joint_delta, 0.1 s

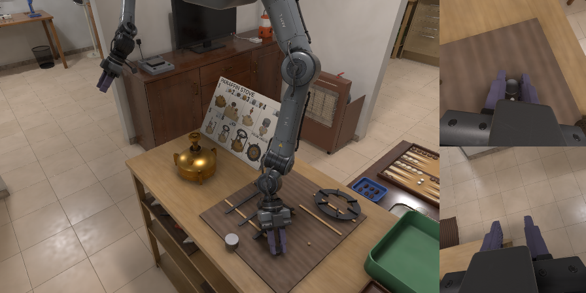R joints 17 68 -70 121 7 -54 81, 412 -302 312, 64 -6 -76, -9 -100 0, 36. L joints 3 44 -65 46 13 -31 122, 271 616 34, 32 55 -77, 87 -50 0, 23. Torso joints 787. Base. Camera 759 955 854, -50 -64 -59, -78 63 -2

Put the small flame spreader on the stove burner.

R500499500500501500500500 L496509503516500493499477
